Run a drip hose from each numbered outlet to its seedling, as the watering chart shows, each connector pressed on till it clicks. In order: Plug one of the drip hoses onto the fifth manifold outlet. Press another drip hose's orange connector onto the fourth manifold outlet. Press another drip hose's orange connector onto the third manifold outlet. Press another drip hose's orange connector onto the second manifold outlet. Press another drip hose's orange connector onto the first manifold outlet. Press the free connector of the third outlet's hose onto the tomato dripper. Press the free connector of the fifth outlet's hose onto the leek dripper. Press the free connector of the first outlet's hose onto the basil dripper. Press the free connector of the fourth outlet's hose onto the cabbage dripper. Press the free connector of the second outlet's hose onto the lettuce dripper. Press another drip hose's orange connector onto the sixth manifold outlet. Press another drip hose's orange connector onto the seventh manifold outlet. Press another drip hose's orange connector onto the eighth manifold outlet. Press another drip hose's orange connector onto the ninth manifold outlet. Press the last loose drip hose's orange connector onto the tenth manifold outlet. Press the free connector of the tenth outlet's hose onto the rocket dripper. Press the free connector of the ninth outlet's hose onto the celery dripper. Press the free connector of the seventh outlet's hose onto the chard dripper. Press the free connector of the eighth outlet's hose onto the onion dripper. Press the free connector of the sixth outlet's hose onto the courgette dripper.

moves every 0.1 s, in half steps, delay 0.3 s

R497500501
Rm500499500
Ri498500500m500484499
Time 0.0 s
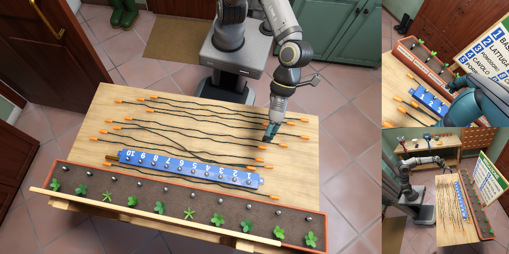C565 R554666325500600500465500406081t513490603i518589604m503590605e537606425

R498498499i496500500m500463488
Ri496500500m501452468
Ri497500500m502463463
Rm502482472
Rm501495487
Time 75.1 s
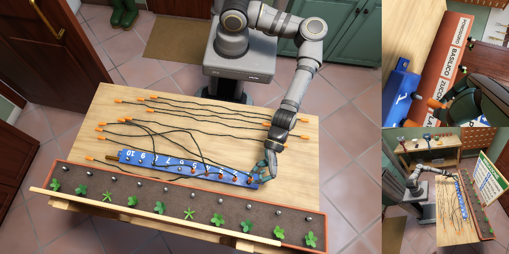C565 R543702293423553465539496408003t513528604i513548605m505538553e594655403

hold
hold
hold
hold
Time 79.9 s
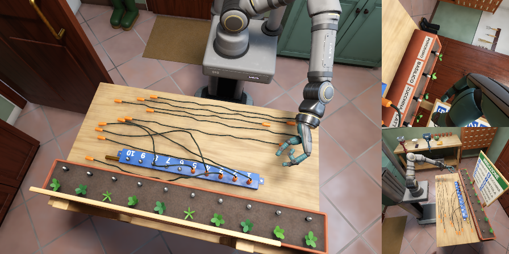C565 R561676302422551463538492408012t512522604i513557605m505537562e582613411

hold
B501496500
B504484500
B507471500
B509464500
B508468500
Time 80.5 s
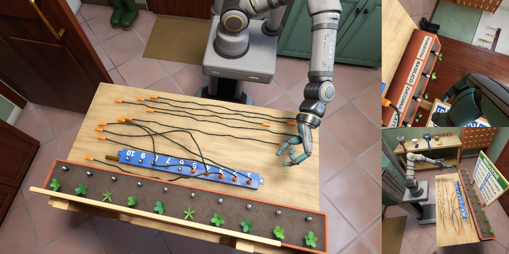C565 R561675302422551463538492408012t512522604i513557605m505537562e582613411

B505481500
hold
hold
hold
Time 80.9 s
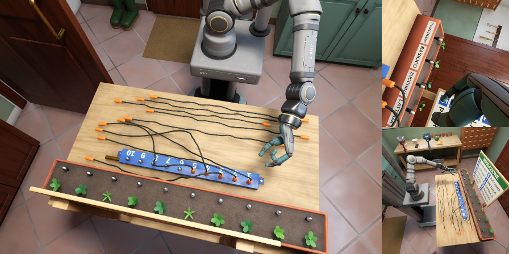C565 R546675301422551463538492408012t512522604i513557605m505537562e568613411

hold
R451498504502502496500
R410498510504506493500
R374496514505508491500
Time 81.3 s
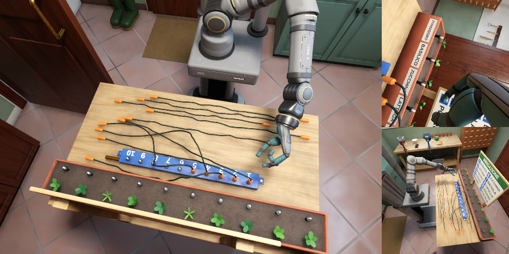C565 R546676301422551463538492408012t512522604i513557605m505537562e567613410

R364498516503508490500
R363498517505508489500e562592498
R365496518505510489500e559610481
R367492518504508488500e530588459
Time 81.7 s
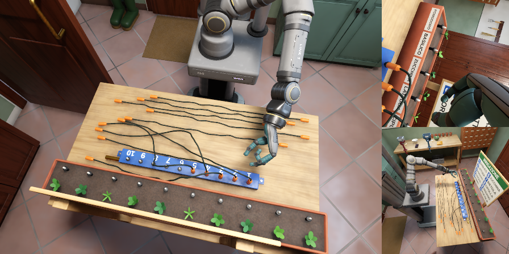C565 R534675302423554466536493407012t512522604i513557605m505537562e567613411

R367492515503508490500e503560441
R365494514503508490500e484534431
R364496516503508490500
R364498516503508490500
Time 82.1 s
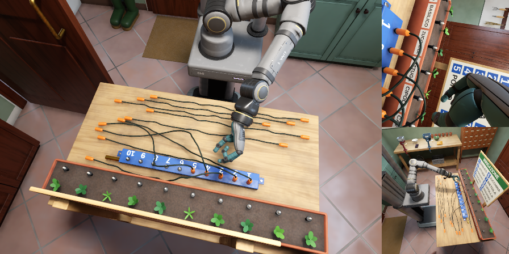C565 R511675305425559472530493405012t512522604i513557605m505537562e576628408

R364496516503508490500e442492421
R364496516505508491500e431490420
R364496516505508491500e423490422
R366496517503508490500e414490427
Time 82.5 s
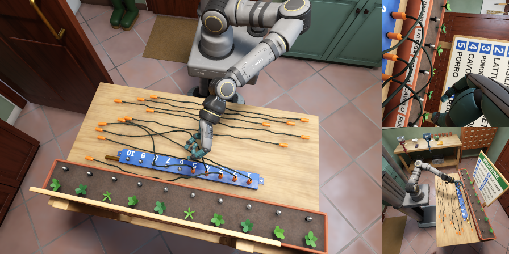C565 R491675308427564476526493404012t512522604i513557605m505537562e571632396

R365496518503508490500e404488433
R365496518503508490500e396488440
R364496516503508490500e390490446
R364496516505508491500e385498452
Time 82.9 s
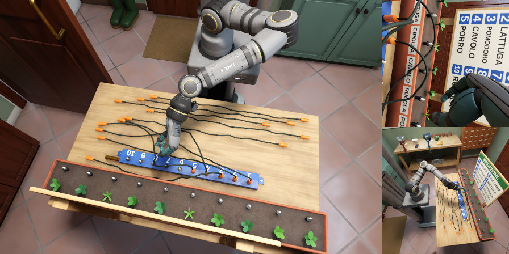C565 R465674311430569481521495402012t512522604i513557605m505537562e558630382

R366498517505508489500e381500461
R365502518504508488500e378506471
R367508518503508490500e374512478
R370520517503508490500e375526485
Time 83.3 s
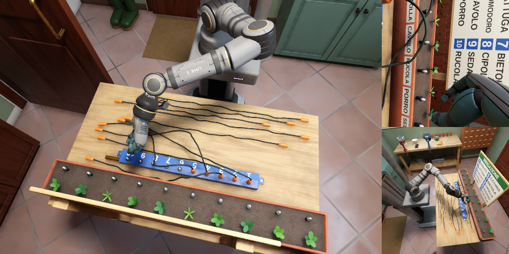C565 R442674314433573486516496401012t512522604i513557605m505537562e540629372

R376536515503508490500
R384558515503508490500
R397576512503508490500
R419588508504508493500
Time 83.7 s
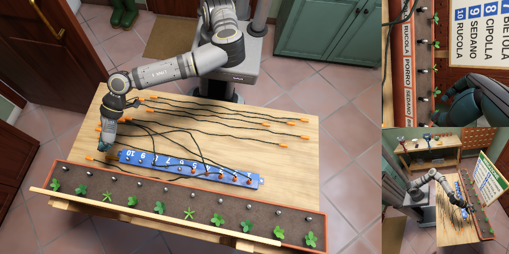C565 R419675317437578492510498401012t512522604i513557605m505537562e518631368

R441594506
R467594503501502498500
R483592503
R494590499498500499500e484548501
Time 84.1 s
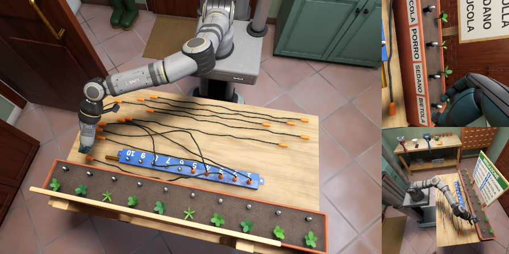C565 R401687319442581497505500400012t512522604i513557605m505537562e499639368

R498584499e491548500
R500558500
hold
hold
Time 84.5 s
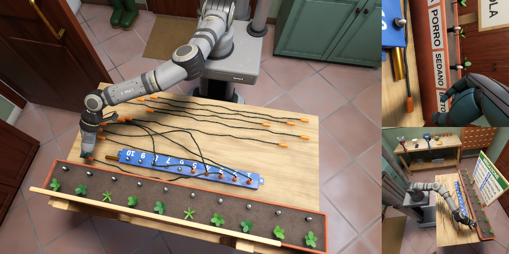C565 R396703320443582498504500400012t512522604i513557605m505537562e492647369

hold
R501500498
R500504500
R491522500500496500500
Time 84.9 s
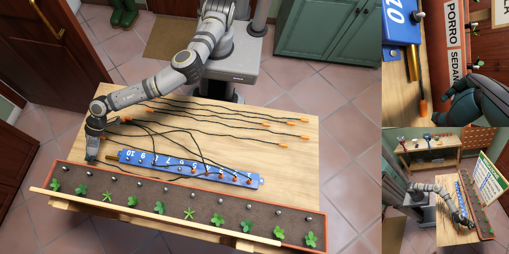C565 R396710320443582497504500400012t512522604i513557605m505537562e492651369

R482542500500492500500
R478552500500492500500
R480550499500496500500
R489536499500510500500
R499522502500524500500
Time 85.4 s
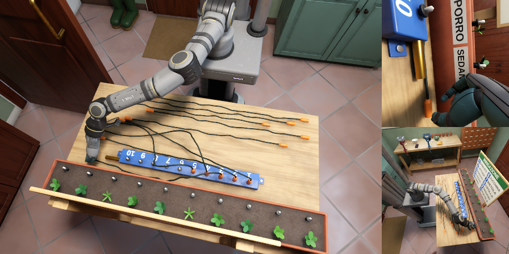C565 R394715320443582496507500400012t512522604i513557605m505537562e489653371

R506508501500536500500
R510504503500542500500
R507504504500544500500i500499500
R507504504502542501500
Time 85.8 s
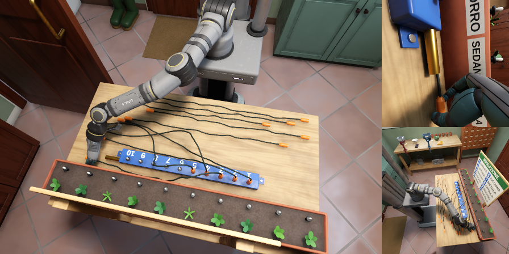C565 R393721320443582500500500400013t512522604i513557605m505537562e486657372

R504504505502530501500i501497500
Rt501500501
Ri501495499
hold
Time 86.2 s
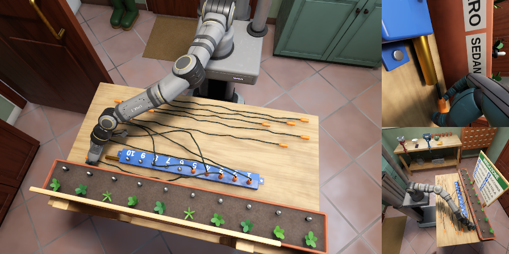C565 R394721320445582514475500403013t512522604i512559606m505537562e492657369

Rt501500500i501495499
Rt501499500
hold
hold
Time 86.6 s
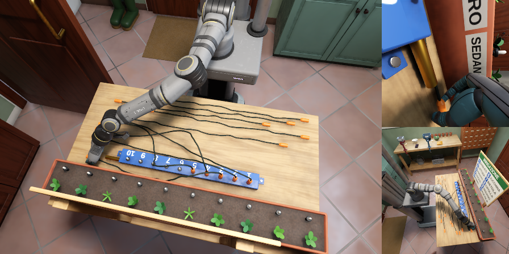C565 R394721321445582517471500404011t512523605i513556605m505537562e494657369

R500500500
R502496501t502499500
hold
R502498501
R500502500t500499500i500501500
R500506500t499500500i499502500
hold
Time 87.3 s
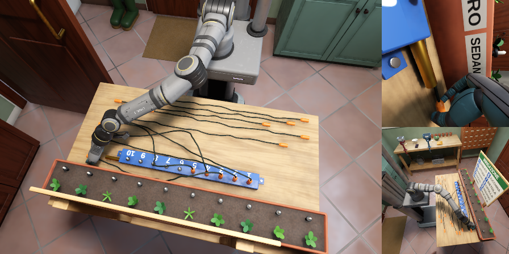C565 R395720321445582517471500404011t513522604i513554605m505537562e494657368

hold
hold
Rt501503500i500499500
Rt501505500i501497500
hold
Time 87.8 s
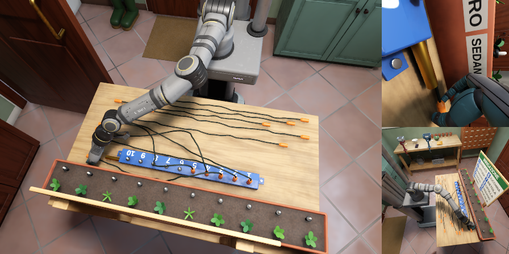C565 R395721321445582517471500404012t512522604i513555605m505537562e494657368

Rt501505500i500496500
Rt500505500
Ri500496500
Rt501505500i501495500
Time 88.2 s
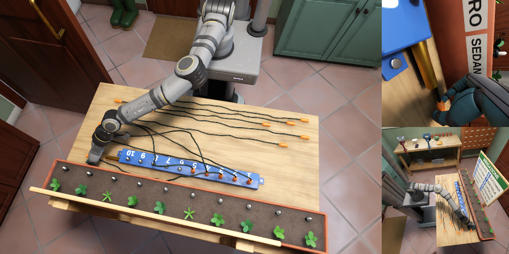C565 R395721321445582517471500404008t512525604i513555605m505537562e494657368

Rt501505500i501495500
Rt501504499i501495499
Rt501511495i502487495m500500498
Rt503519492i504480491m500500497
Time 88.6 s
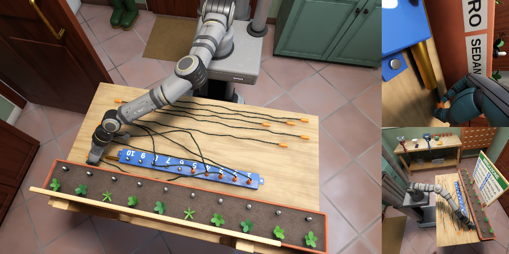C565 R395721320445582516471500404003t512529605i513553606m505537562e494657368

Rt502520491i504478490
Rm500500497
Ri502479491m500500497
Rt504519492
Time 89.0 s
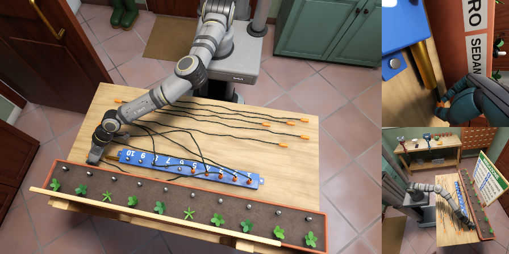C565 R395720320445582516471500404001t513531604i514552605m505537560e494657368

Rm500500497
R499500502
R499476502
R499446502i504480492m500500498
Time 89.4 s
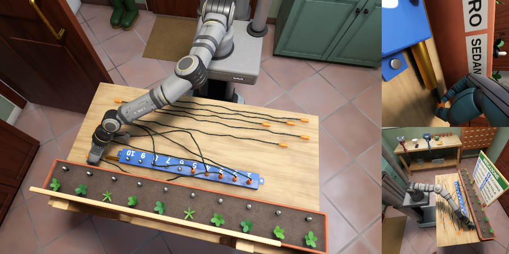C565 R395721320445582517471500404001t511531604i513551605m505537557e494657368

R499414502t503517493i503483493m500500498e513460493
R502398501t503510497i502489497m500500498e514454494
R508388497499502497500t502508497i501491497m500501498e518448496
R522384493497502492500e524448497
